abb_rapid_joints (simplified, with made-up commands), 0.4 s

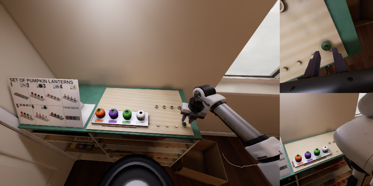R joints 107 92 -85 119 -86 93 -145, 525 -313 946, 0 0 -100, -38 -92 1, 29. Torso joints 651. Base. Camera 253 -8 1448, 73 -7 -68, -9 -100 0
MoveAbsJ [107.3,92.3,-85.4,119.4,-86.0,93.0,-145.1], v10, fine, tool0;
g_MoveTo 28.6;
Set_torso [651.1];
Set_base [0.0,0.0,0.0];

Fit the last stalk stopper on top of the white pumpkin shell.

MoveAbsJ [107.3,91.8,-86.3,119.5,-87.0,92.4,-145.0], v10, fine, tool0;
Set_base [-0.2,-0.1,0.0];
